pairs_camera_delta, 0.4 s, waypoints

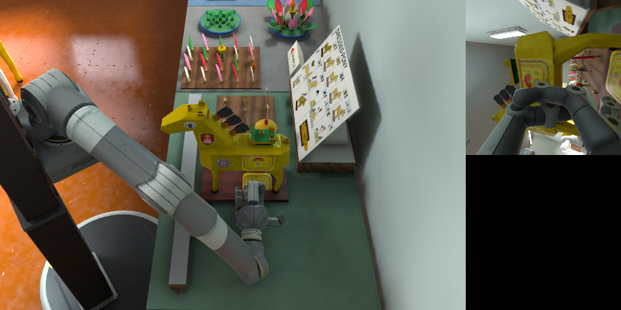R 58 64 1382, 2 -92 38, -10 38 92, 62, tips 0 32 136, 30 -25 119, 0 117 164, -30 122 160. Base. Camera 1266, -1 -63 -78

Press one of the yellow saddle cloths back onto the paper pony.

position x=+19 y=+14 z=+20 rotation rx=+0.4 ry=-9.3 rz=+4.1 grip=-1 thumb thumb_x=+0 thumb_y=+0 thumb_z=+0 index index_x=+0 index_y=+0 index_z=+0 middle middle_x=+0 middle_y=-1 middle_z=+0 ring ring_x=+0 ring_y=+5 ring_z=-5
